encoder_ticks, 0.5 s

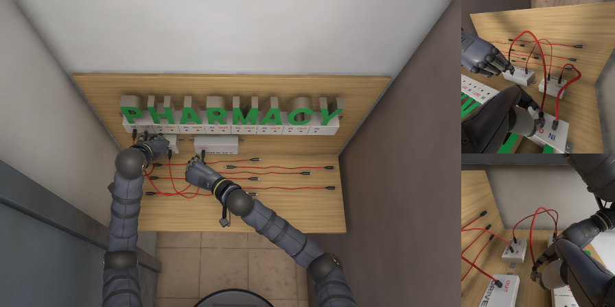R joints 40 6 -52 94 19 -41 -38, 600 132 225, 82 15 -55, 0 97 26, 1, tips 14 36 125, 16 58 126, 6 45 63, -10 43 56, -22 41 51. L joints 43 18 -9 101 25 -101 -113, 648 280 300, 81 40 -43, 4 69 72, 0, tips 14 -37 124, 16 -58 125, 7 -45 63, -10 -43 56, -22 -42 51. Torso joints 802. Base. Camera 190 21 1287, 39 0 -92, 2 -100 0
2499,2121,1451,3121,2267,1586,1610,1,14,36,125,16,58,126,6,45,63,-10,43,56,-22,41,51,2532,2255,1943,3201,2327,903,758,0,14,-37,124,16,-58,125,7,-45,63,-10,-43,56,-22,-42,51,802,0,0,2048

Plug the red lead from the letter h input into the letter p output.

2500,2120,1451,3116,2270,1588,1609,0,16,46,122,18,48,123,6,45,63,-10,43,56,-21,41,51,2539,2254,1941,3187,2326,911,754,0,17,-61,114,20,-35,115,7,-45,62,-10,-44,55,-22,-41,51,802,0,0,2048
